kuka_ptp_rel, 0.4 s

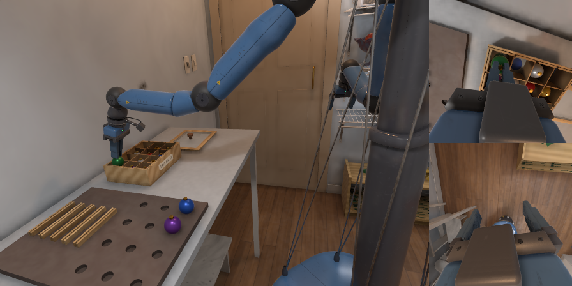R joints 33 -4 117 0 -93 0, 412 -432 81, 29 -19 -94, -54 -84 0, 94. L joints 49 40 58 0 -82 0, 504 698 105, 18 21 -96, 75 -67 0, 11. Torso joints 781. Base. Camera -489 751 477, 84 -40 -37, -46 -88 -9

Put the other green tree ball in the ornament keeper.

R: PTP_REL {A1 0.07, A2 -0.04, A3 0.05, A4 0.05, A5 0.01, A6 -0.06}
L: PTP_REL {A1 0.03, A2 0.28, A3 -6.23, A4 0.02, A5 5.90, A6 -0.04}
L: GRIP(9.2)
